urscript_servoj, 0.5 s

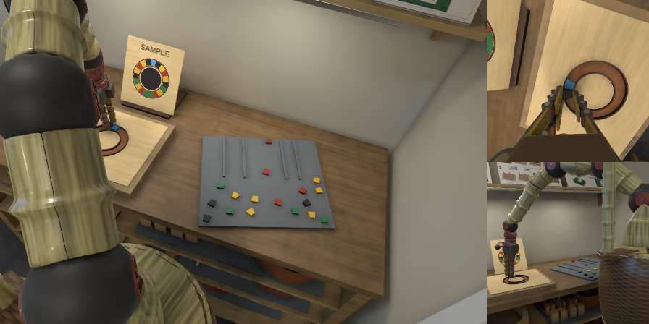R joints -48 48 26 65 -2 35 106, 520 545 947, 8 7 -99, -83 -55 -10, 21. Torso joints 415. Base. Camera -10 -185 1768, 60 24 -76, 49 -86 11
servoj([-0.8445, 0.8461, 0.4550, 1.1267, -0.0293, 0.6047, 1.8556])
rq_move(215)
set_torso([0.415])
set_base([0.000, 0.000, 0.0000])

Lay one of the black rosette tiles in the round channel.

servoj([-0.8409, 0.8749, 0.4389, 1.1014, -0.0112, 0.6528, 1.8581])
rq_move(222)
